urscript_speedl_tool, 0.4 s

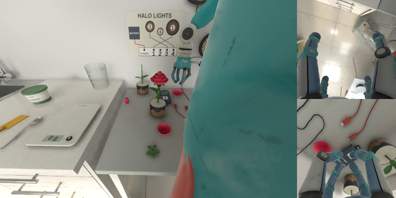R 167 221 496, 1 100 1, -100 1 -9, 23, tips 0 -19 123, 18 0 123, 0 18 123, -18 0 123. L -398 -140 -102, 0 100 0, 51 0 86, 126, tips 0 73 123, 73 0 123, 0 -73 123, -73 0 123. Base. Head -59 34. Camera 1226, 0 57 83, 100 0 0

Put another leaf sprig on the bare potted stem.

speedl(in_tool([0.146, -0.171, 0.080, 0.00, 0.01, -0.63]), a=5) # right
rq_move(207) # right
set_thumb([0.000, 0.000, 0.000]) # right
set_index([0.000, 0.000, 0.000]) # right
set_middle([0.000, 0.000, 0.000]) # right
set_ring([0.000, 0.000, 0.000]) # right
speedl(in_tool([0.000, 0.000, 0.000, 0.00, 0.00, 0.00]), a=5) # left
rq_move(0) # left
set_thumb([0.000, 0.000, 0.000]) # left
set_index([0.000, 0.000, 0.000]) # left
set_middle([0.000, 0.000, 0.000]) # left
set_ring([0.000, 0.000, 0.000]) # left
set_base([0.000, 0.000, 0.000])
set_head([0.00, 0.00])
